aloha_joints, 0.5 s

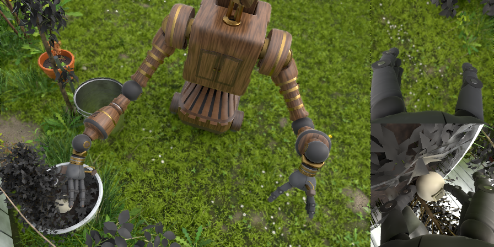R joints 35 22 51 44 -36 -81, 811 -439 230, 83 7 -55, 30 78 55, 56, tips 0 -43 145, 23 85 141, 0 31 145, -23 85 142. L joints 25 39 107 39 -96 100, 619 420 405, 52 0 -85, 0 -100 0, 126, tips 0 76 145, 23 -74 147, 0 -74 147, -23 -74 147. Torso joints 141. Camera 1094 22 1316, -61 -8 -79, -27 95 12
[0.431, 0.687, 1.867, 0.685, -1.682, 1.753, 1.00, 0.000, 0.076, 0.145, 0.023, -0.074, 0.147, 0.000, -0.074, 0.147, -0.023, -0.074, 0.147, 0.617, 0.376, 0.887, 0.770, -0.633, -1.414, 0.45, 0.000, -0.043, 0.145, 0.023, 0.085, 0.141, 0.000, 0.031, 0.145, -0.023, 0.085, 0.142, 0.141]

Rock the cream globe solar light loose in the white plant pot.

[0.432, 0.686, 1.866, 0.684, -1.683, 1.753, 1.00, 0.000, 0.076, 0.145, 0.023, -0.074, 0.147, 0.000, -0.074, 0.147, -0.023, -0.074, 0.147, 0.639, 0.340, 0.871, 0.556, -0.612, -1.234, 0.73, 0.000, -0.055, 0.145, 0.023, 0.101, 0.131, 0.000, 0.054, 0.146, -0.023, 0.101, 0.130, 0.141]
